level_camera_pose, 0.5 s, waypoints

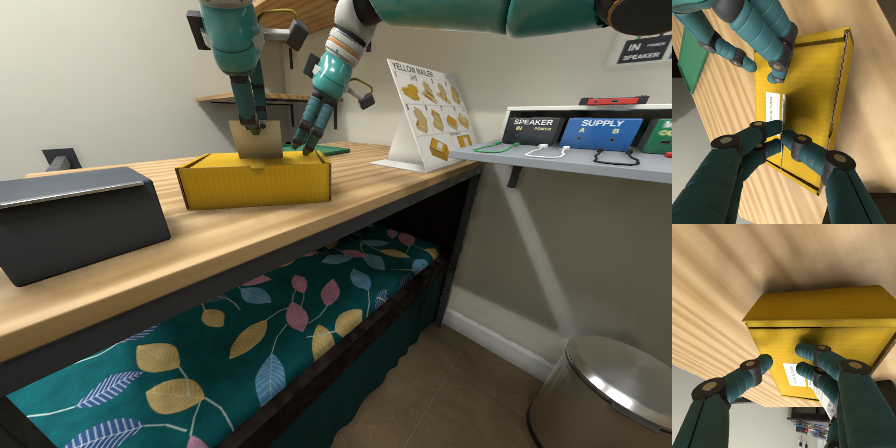R -64 45 476, -48 86 16, 7 22 -97, 24, tips 0 -21 145, 12 20 147, -12 20 146. L -126 12 395, -10 82 57, 15 58 -80, 0, tips 0 5 145, 12 -8 146, -12 -7 146. Base. Head 0 25. Camera 978, 0 42 91, 100 0 0
R484511369452586516507522403024t500500500i500500500m500500500 L468503349490582557515558420000t500500500i500500500m500500500 B500500500 E500500

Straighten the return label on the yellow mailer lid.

R484513369452586516507522403031t500501500i500513503 L468498350489577563514564425000t500487493i500510496m500510496
